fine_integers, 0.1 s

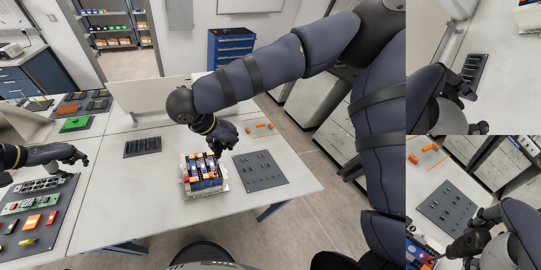R 415 -74 302, 1 0 -100, 28 -96 0, 22, tips 9 27 123, 25 65 125, 6 62 124, -10 43 56, -22 42 51. L 390 401 243, 0 0 -100, -82 57 0, 19, tips 15 -23 125, 16 -70 125, 6 -43 74, -10 -40 66, -21 -39 59. Base. Camera 129 -3 674, 67 -4 -74, -5 -100 0
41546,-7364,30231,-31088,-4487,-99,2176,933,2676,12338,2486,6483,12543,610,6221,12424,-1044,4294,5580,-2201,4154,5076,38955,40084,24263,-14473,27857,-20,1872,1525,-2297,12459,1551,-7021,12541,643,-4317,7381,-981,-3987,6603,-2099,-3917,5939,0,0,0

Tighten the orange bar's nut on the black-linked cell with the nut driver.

41584,-7435,30243,-31227,-3266,-95,680,2433,4876,11639,2186,5083,12043,598,5518,12108,-1066,4322,5569,-2156,4153,5066,38952,40057,24272,-14474,27860,-23,1860,1565,-2331,12461,1539,-6991,12539,636,-4368,7386,-987,-3982,6604,-2070,-3920,5943,15,23,0
